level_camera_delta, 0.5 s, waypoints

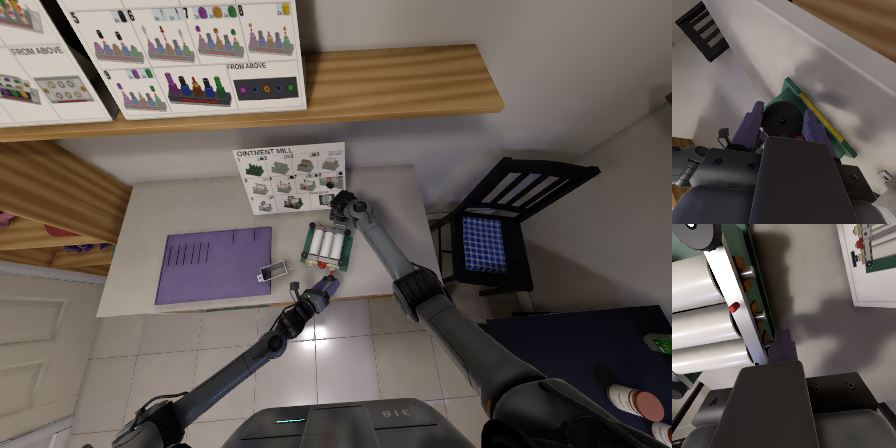R 24 868 328, 0 100 0, 21 0 98, 0. L -22 870 100, 57 49 66, -75 64 16, 54. Base. Camera 943, 0 93 36, 100 0 0

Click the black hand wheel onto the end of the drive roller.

R500500500500500500500 L502502506500500500490 B500500500
